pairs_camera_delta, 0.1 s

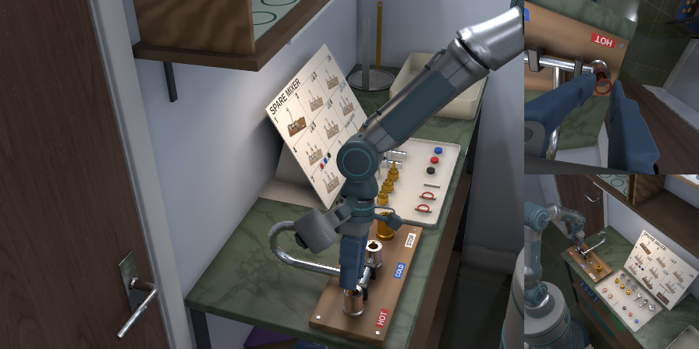R 164 203 1162, -4 95 32, -41 28 -87, 26. Base. Camera 924, -8 -83 -55

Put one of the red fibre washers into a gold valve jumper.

position x=+5 y=+4 z=+0 rotation rx=-0.7 ry=+0.0 rz=+0.1 grip=-26 | base forward=+0 left=+0 turn_left=+0.0
